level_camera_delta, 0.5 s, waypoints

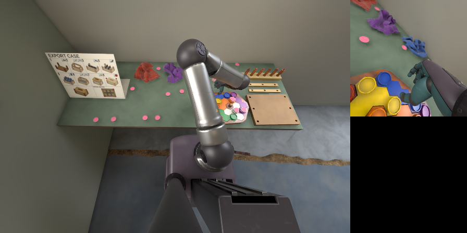R 299 680 513, 0 100 0, -22 0 98, 31, tips 15 15 124, 15 78 125, 7 43 74, -10 40 66, -21 39 59. Base. Camera 798, 0 91 41, 100 0 0

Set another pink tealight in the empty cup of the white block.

R303512552500494500501i500500500m500500500r500500500l500500500 B500500500
